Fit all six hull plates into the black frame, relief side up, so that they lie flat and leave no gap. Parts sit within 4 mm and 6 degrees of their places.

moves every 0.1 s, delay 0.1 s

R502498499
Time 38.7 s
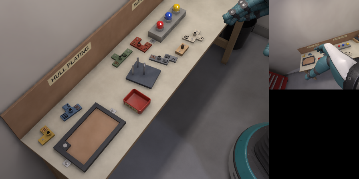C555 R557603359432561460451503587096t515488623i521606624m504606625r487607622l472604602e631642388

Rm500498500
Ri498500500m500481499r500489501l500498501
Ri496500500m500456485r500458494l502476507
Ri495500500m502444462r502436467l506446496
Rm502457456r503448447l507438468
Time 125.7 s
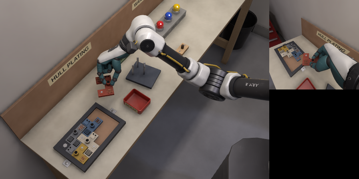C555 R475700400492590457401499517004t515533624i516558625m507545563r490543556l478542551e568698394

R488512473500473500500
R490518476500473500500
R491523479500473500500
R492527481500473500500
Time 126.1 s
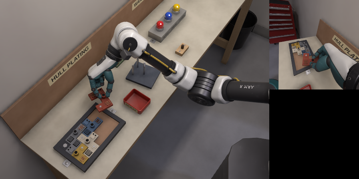C555 R471706389510590457403500476004t515533624i516558625m507545563r490543556l478542551e557695387

R493529483500474500500
R496531487501480501500
R498528492501488501500
R500518496
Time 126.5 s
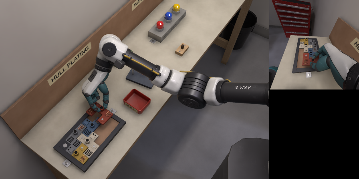C555 R469718383523590462414500448004t515533624i516558625m507545563r490543556l478542551e548689382

R501506498
hold
hold
R500498499500500500500
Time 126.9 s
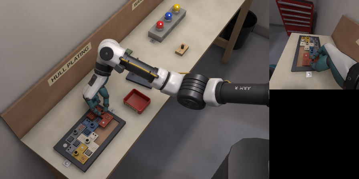C555 R469722383524590463416500446004t515533624i516558625m507545563r490543556l478542551e547688380

hold
R500500499
R501502498
R501504498
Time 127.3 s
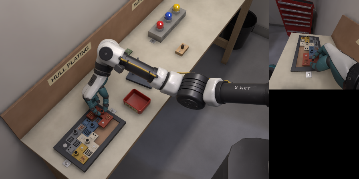C555 R468722383524590462416500446004t515533624i516558625m507545563r490543556l478542551e546688380

R501504498
R501504499
R501504499
R501503501
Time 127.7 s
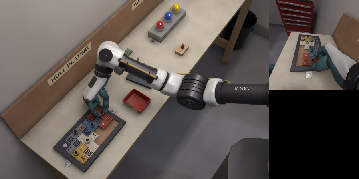C555 R468724383524590462416500446004t515533624i516558625m507545563r490543556l478542551e546688380

R500501502
hold
R500498500
hold
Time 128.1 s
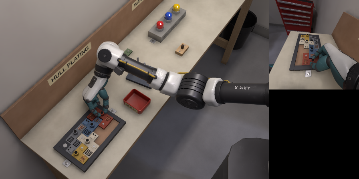C555 R468725384524590462416500446004t515533624i516558625m507545563r490543556l478542551e546688380

hold
Rt500507498i501494498
R501497499t500503499i500498499
Rt500499500i500501500
R501496499t500497500i500503500
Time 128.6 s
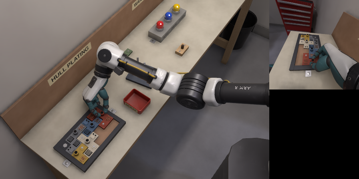C555 R468725384524590462416500446005t515532624i516559625m507545563r490543556l478542551e546688380

R501495499t500495500i499505500
R501492500t500493500i499508500m500499505r500498504l500499504
R500486503t500496500m500499504r500499504l500499503
R498481506i500504500m499499508r500498507l501498506
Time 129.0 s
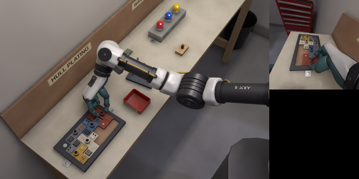C555 R468724384524590462416500446014t515526624i515566625m507544565r490542558l478541553e546687381

R498484505i500501500l500500503
Rr500500503l500500503
Rm500500502r500500502l500500502
Rm500500502r500500502
Rm500500502
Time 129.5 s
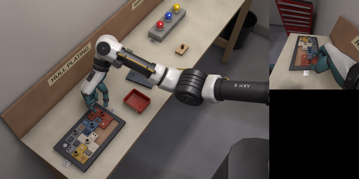C555 R467719386524590462416500446015t515526624i515569625m506543572r490541564l478540558e545684382

R504491501500502500500m500500502r500500502l500500501
R508477505500506500500m500501502
R515465515500512500500
R523460527500517500500l501499501
R530466539500519500500
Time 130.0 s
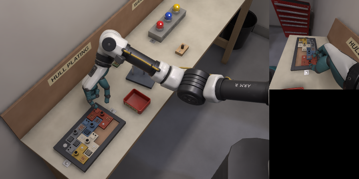C555 R469713388521590461412500452015t515526624i515569625m506543574r490541566l478540559e548687385

R532478547500519500500
R531490553499518500500
R526496557499518500500
R520498559500517500500
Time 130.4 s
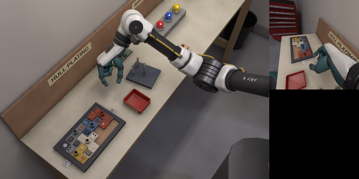C555 R480704406510590457403500476016t515526624i515569625m506544574r490541566l479539560e564690400

R514498560500517500500
R508500560500517500500
R505505561500518500500
R503514558500519500500
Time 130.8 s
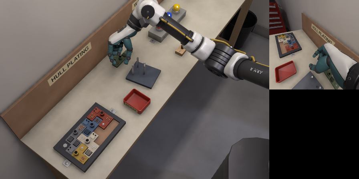C555 R485704429500589455400500498016t515526624i515569625m506544574r490541566l479539560e573684410

R502526553501519500500
R501532543501517500500
R500532531501514500500
R500523518501510500500
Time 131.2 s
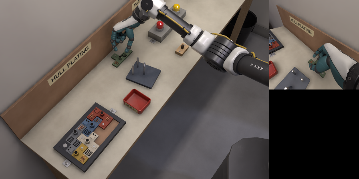C555 R486713450490589456403500522016t515526624i515569625m506544574r490541566l479539560e572680412

R500511506
hold
hold
hold
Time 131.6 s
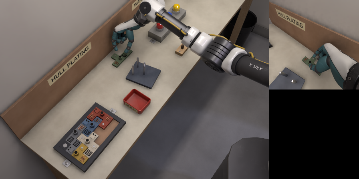C555 R485719455486589457405500531015t515526624i515569625m506544574r490541566l479539560e570679411

hold
hold
R498508495
R497517493
R497522492
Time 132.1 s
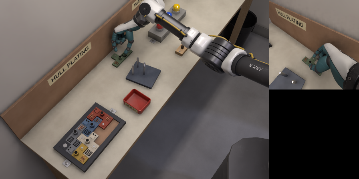C555 R485720455486590458405500531015t515526624i515569625m506544574r490541566l479539560e570680411

R499518496
R501510497
hold
R502499498
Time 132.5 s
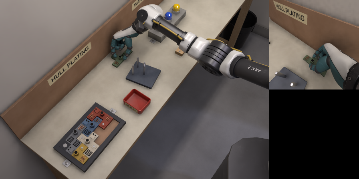C555 R483727453486589458405500531015t515526624i515568625m506544574r490541566l479539560e568681409

Rt500504500i500495500
Ri500495500
Rt500504500i500495500
Rt500504500i500495500
